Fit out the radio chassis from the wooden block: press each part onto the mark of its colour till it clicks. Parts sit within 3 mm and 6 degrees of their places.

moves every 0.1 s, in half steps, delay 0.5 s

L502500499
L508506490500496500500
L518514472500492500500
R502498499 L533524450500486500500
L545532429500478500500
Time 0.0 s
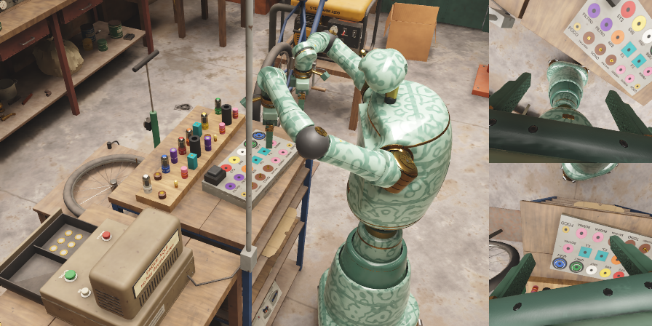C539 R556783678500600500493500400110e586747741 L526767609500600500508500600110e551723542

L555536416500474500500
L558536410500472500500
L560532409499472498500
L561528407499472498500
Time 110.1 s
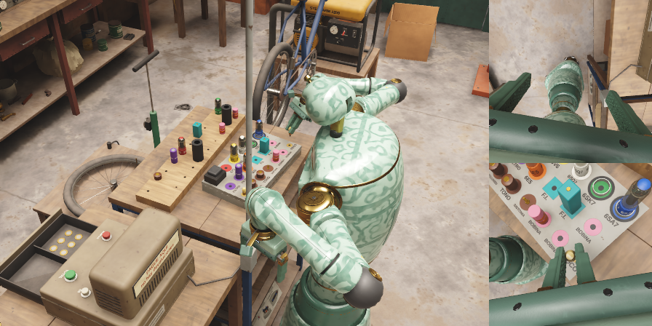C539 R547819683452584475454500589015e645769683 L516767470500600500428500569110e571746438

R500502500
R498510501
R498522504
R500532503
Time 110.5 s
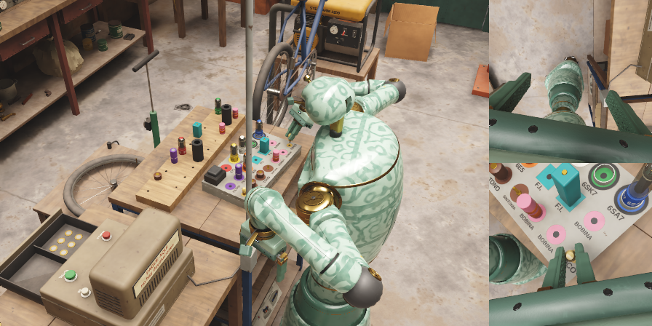C539 R547825684452584475454500589015e645769684 L516767470500600500428500569110e571746438

R501534502e498508504
R500522500e500508503
hold
hold
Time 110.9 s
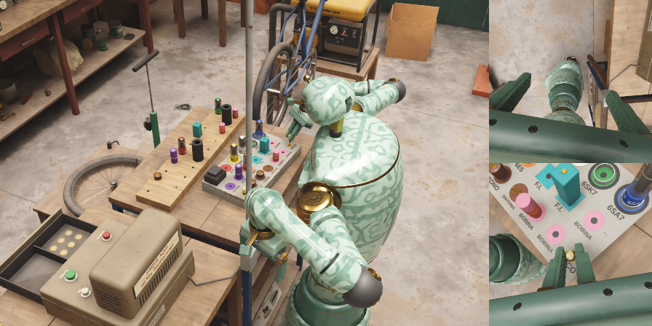C539 R547826684452584475454500589015e644769684 L516767470500600500428500569110e571746438

hold
R499518498
R497524500
R497526500
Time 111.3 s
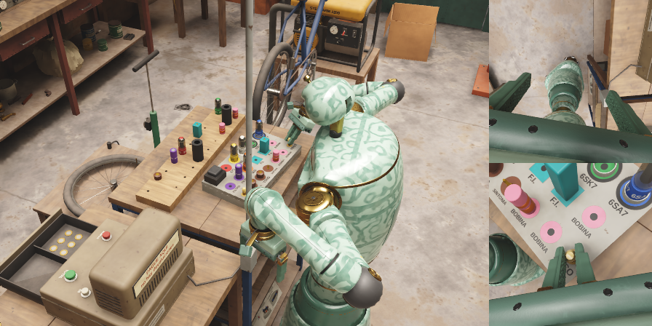C539 R547831684451584475454500589015e644770685 L516767470500600500428500569110e571746438

R497522500
hold
hold
hold
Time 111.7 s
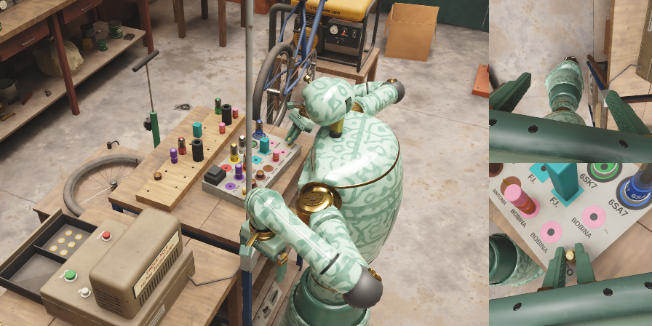C539 R547832684451583475453499589015e643770685 L516767470500600500428500569110e571746438

R501506502
R504498502
R504496502
hold
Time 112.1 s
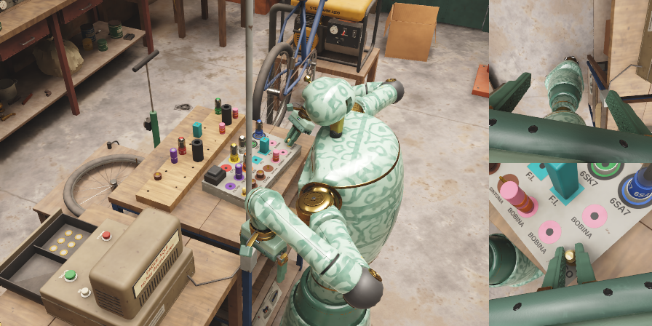C539 R547833684451583475453500589015e643770685 L516767470500600500428500569110e571747438

hold
hold
R503494500500500500510
hold
R503494500
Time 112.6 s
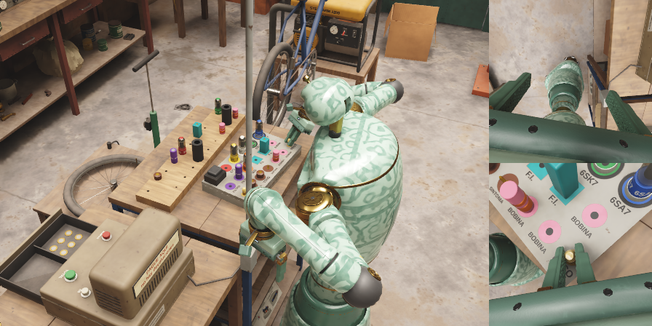C539 R547833684452584474453501589015e643770685 L516767470500600500428500569110e571747438

R500478500
R498454501e506500495
R494430505500502500500e504502499
R483418513500506500500
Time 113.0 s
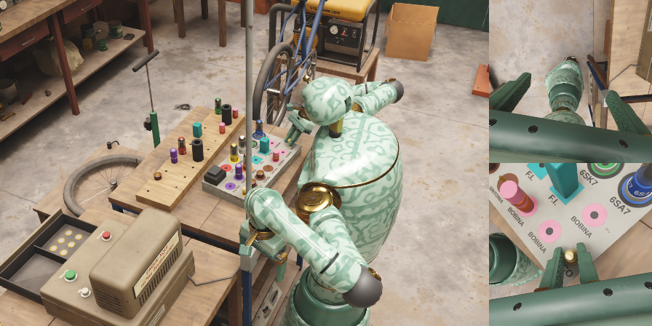C539 R547833684452584474454500589025e643770685 L516767470500600500428500569110e571746438

R455436537500514500500
R426462562500524500517
R411480574500528500500e426492555
R410488577500530500500e424490551
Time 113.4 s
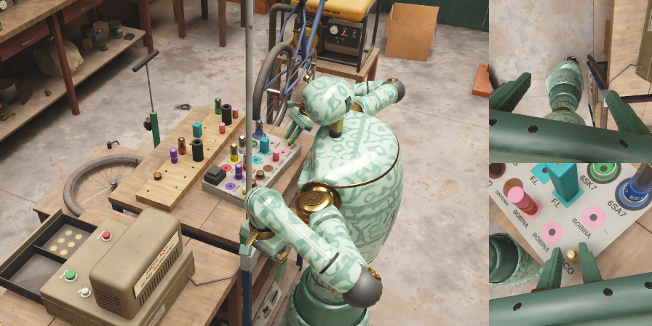C539 R547826685452584475454500589025e644770684 L516767470500600500428500569110e571746438

R412490576500532500500e421486546
R412492576500532500500
R412494578501532502500
R412496578501532502500
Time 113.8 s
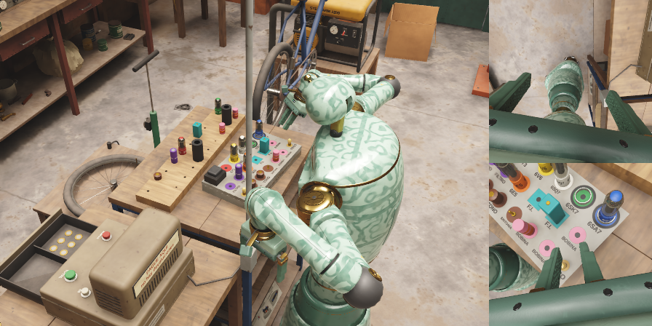C539 R538815692450584480463500593042e638768690 L516767470500600500428500569110e571746437

R412498578503532500500
R412500578503530500500
R412502578501530502500
R413502577500532500500e396480507
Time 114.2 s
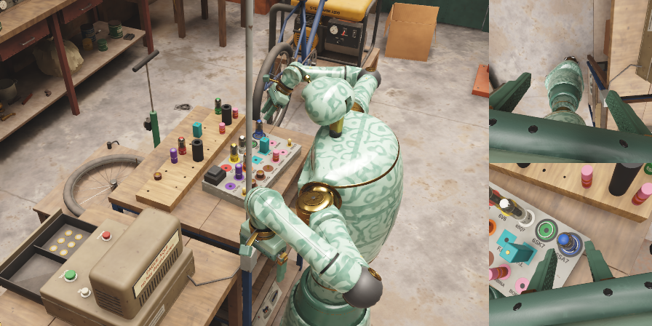C539 R517812709446584492486501599042e617764701 L516767470500600500428500569110e571746438

R414504579502532499500e390482499
R414504579503532500500e384490491
R418510574503530500500e389500480
R426514567503526500500
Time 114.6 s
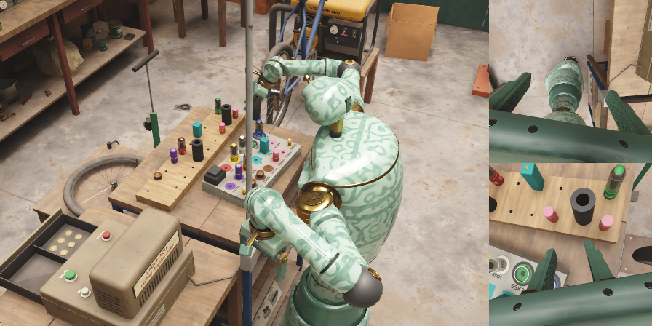C539 R499812725446584503507501600042e597760706 L516767470500600500428500569110e571746438

R446518552503520500500
R464520535503514500500
R483514518503508500500
R495504506
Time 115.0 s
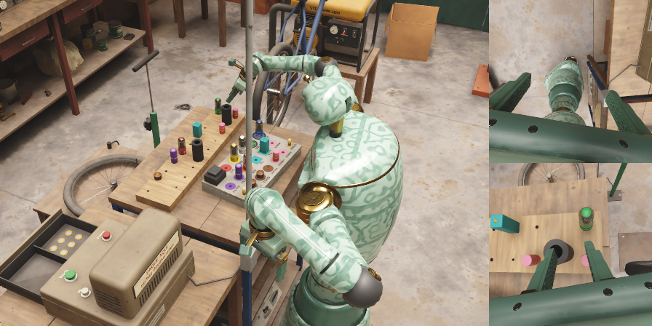C539 R481813741448584515529501596042e573758704 L516767470500600500428500569110e571746438

hold
hold
R500524503
R500548503
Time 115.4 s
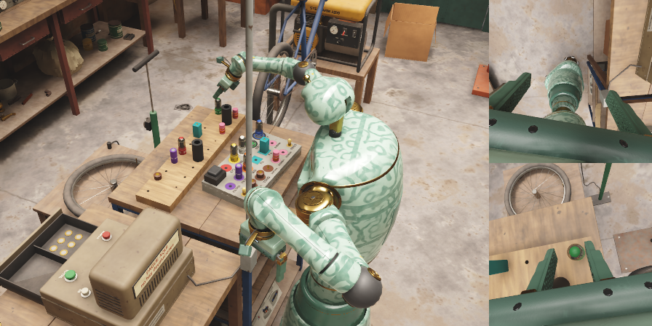C539 R471816749450584521540501592042e560760700 L516767470500600500428500569110e571746438

R500558503
R501554502
R500538500
R500520500
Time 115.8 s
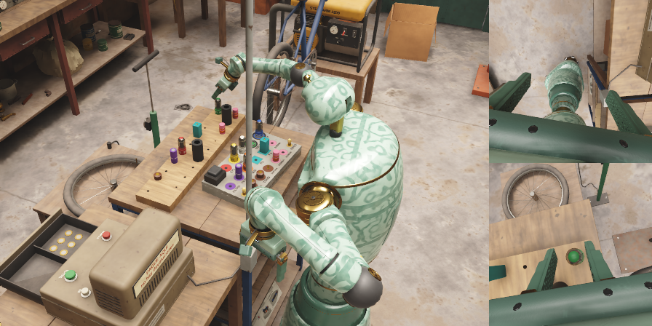C539 R470817750450584523542500591042e558762699 L516767470500600500428500569110e571746438

R500508500
hold
hold
R502498499500500500460
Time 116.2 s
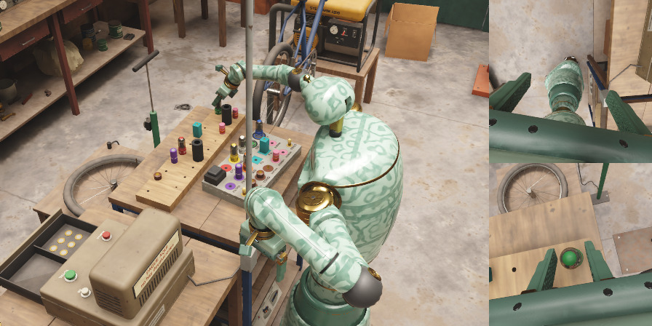C539 R470829750451584522542500591042e556768697 L516767470500600500428500569110e571746438

R502498499500500500460
R500498500500500500460
hold
R500496500
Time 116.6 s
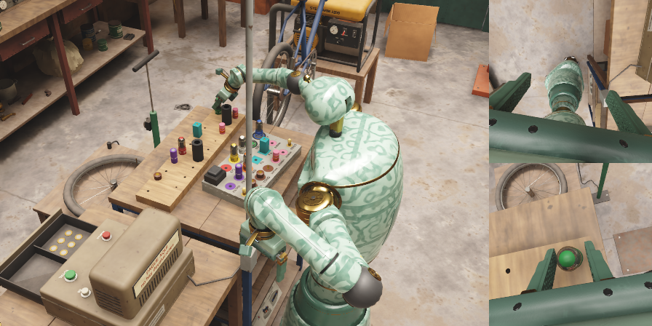C539 R470831750450584522542500591042e555768697 L516767470500600500428500569110e571746438

R502478499
R502456499
R502428499
R502408499
